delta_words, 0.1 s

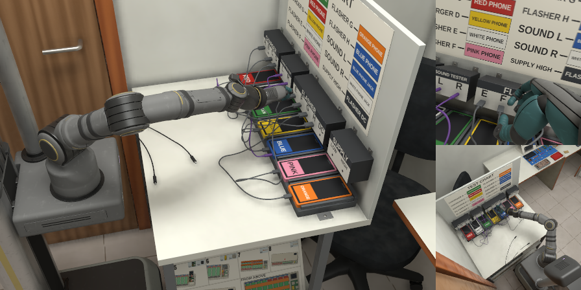R 171 790 1135, 25 75 61, 94 -34 4, 11, tips 14 23 90, 15 56 91, 5 37 62. Base. Camera 1760, -1 65 76, 100 1 0

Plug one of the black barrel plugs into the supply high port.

R left 14 down 3 away 2 tipaway 10 cw 13 tipleft 13 close 1t500500500i500500500m500500500 B500500500
